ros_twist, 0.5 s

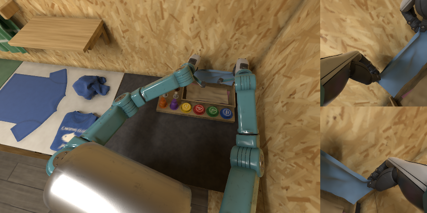R 811 -136 191, 45 4 -89, 89 8 45, 0, tips 14 37 125, 21 49 125, 4 47 125. L 751 60 191, 45 5 -89, -89 -8 -45, 0, tips 16 -36 125, 21 -50 126, 5 -48 126. Base. Camera 195 -59 781, 40 27 -88, 46 -89 -6

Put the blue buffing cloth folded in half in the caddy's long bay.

right_twist: {linear: {x: 0.035, y: 0.015, z: -0.035}, angular: {x: 0.01, y: -0.05, z: 0.00}}
right_gripper: {position: 0.000}
right_thumb: {thumb_x: 0.000, thumb_y: 0.000, thumb_z: 0.000}
right_index: {index_x: 0.000, index_y: 0.000, index_z: 0.000}
right_middle: {middle_x: 0.000, middle_y: 0.000, middle_z: 0.000}
left_twist: {linear: {x: 0.025, y: 0.012, z: -0.036}, angular: {x: 0.00, y: -0.03, z: 0.00}}
left_gripper: {position: 0.000}
left_thumb: {thumb_x: 0.000, thumb_y: 0.000, thumb_z: 0.000}
left_index: {index_x: 0.000, index_y: 0.000, index_z: 0.000}
left_middle: {middle_x: 0.000, middle_y: 0.000, middle_z: 0.000}
cmd_vel: {linear: {x: 0.000, y: 0.000}, angular: {z: 0.000}}
